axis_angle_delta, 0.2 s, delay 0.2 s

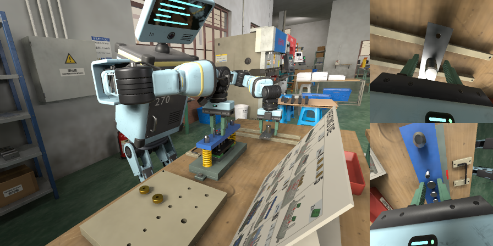R 422 -60 134, 0 1 -100, -100 -9 0, 30. L 493 325 31, 0 0 -100, 100 9 0, 62. Base. Camera 784 -653 377, -64 71 -28, 75 66 -6

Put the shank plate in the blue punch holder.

right position: 0.0 0.0 0.0
left position: 0.0 0.0 -0.4; rotation: -0.13 -0.30 -0.94 0.2
